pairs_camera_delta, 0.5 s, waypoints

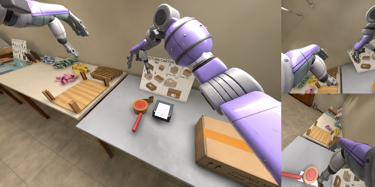R -11 -127 472, -1 78 63, -84 -35 41, 96, tips 15 -12 123, 24 101 126, 6 106 125, -10 40 66. L -210 -177 325, 15 33 93, -10 94 -32, 80, tips 15 1 124, 21 -94 125, 4 -94 125, -12 -95 122. Base. Head 7 41. Camera 1339, 0 -75 -66

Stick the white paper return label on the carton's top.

R: position x=+18 y=+43 z=+3 rotation rx=+9.9 ry=+7.4 rz=+14.6 grip=-33 thumb thumb_x=+0 thumb_y=+23 thumb_z=+1 index index_x=+0 index_y=-15 index_z=+0 middle middle_x=+1 middle_y=-20 middle_z=+0 ring ring_x=+0 ring_y=+0 ring_z=+0 | L: grip=+1 thumb thumb_x=+0 thumb_y=+0 thumb_z=+0 index index_x=+0 index_y=+0 index_z=+0 middle middle_x=-1 middle_y=-1 middle_z=+0 ring ring_x=+0 ring_y=+0 ring_z=+0
